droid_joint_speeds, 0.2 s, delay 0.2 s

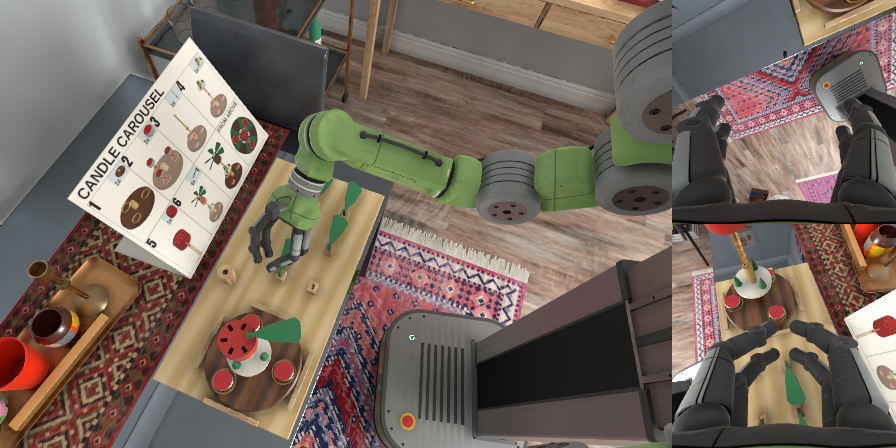R joints 6 -21 60 64 72 -102 55, 538 -85 166, 33 61 -72, 88 -47 0, 12, tips 18 -14 146, 18 14 147, -18 14 147, -18 -13 147. L joints 17 -33 80 69 118 152 153, 418 298 201, 3 -1 -100, -60 -80 -1, 126, tips 18 74 147, 18 -74 147, -18 -74 147, -18 74 147. Torso joints 753. Base. Camera 405 187 894, 3 -44 -90, -99 -13 4

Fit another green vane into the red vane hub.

[0.06, 0.43, -0.44, -0.44, 0.07, 0.03, -0.61, 0.90, 0.000, 0.000, 0.000, 0.000, 0.000, 0.000, 0.000, 0.000, 0.000, 0.000, 0.000, 0.000, 0.00, -0.01, 0.00, 0.01, 0.00, 0.00, 0.00, 0.00, 0.000, 0.000, 0.000, 0.000, 0.000, 0.000, 0.000, 0.000, 0.000, 0.000, 0.000, 0.000, 0.000, 0.000, 0.000, 0.00]
